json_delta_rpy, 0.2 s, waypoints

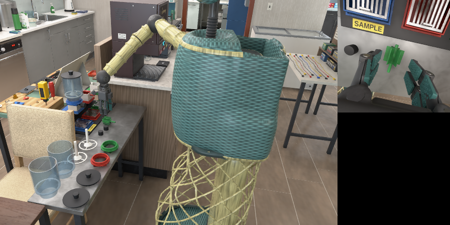R 657 -414 106, -2 0 -100, -18 -98 1, 62. Base. Camera 126 1157 952, 6 -88 -46, -99 -10 4

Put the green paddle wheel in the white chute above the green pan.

{"arm": {"position": {"x": -1.6, "y": 0.1, "z": -15.6}, "rotation": {"roll": 0.2, "pitch": -0.1, "yaw": 0.0}}}
